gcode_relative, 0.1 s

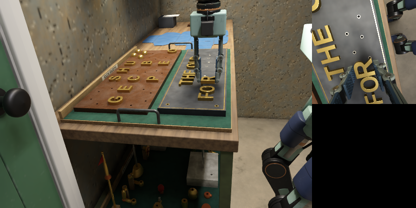R 377 39 916, 0 0 -100, -100 1 0, 41. Base. Camera 327 777 1202, 26 -85 -46, -96 -24 -9

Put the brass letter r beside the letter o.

G91 G1 X0.3 Y0.0 Z-3.8 A0.0 B0.0 C0.0 S27.7
